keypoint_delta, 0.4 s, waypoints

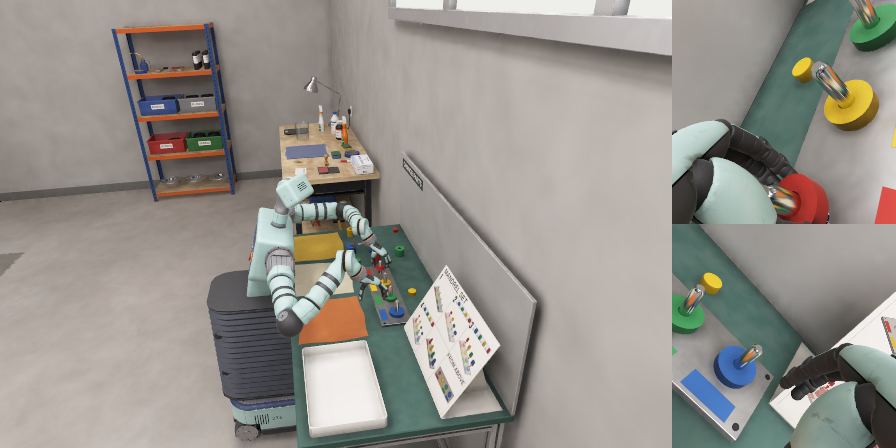R 91 999 1362, 0 100 0, 99 0 11, 74, tips 12 -4 105, 18 82 106, 3 83 105. L 153 1083 1706, 0 100 0, -91 0 42, 34, tips 14 -14 105, 18 -60 105, 3 -61 105. Base. Camera 1131, -2 45 89, 100 4 0

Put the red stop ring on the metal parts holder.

R500500500496500499505500500t500500500i500499500m500500500 L500510500513501493487501506t500480495i500511498m500507498 B500500500
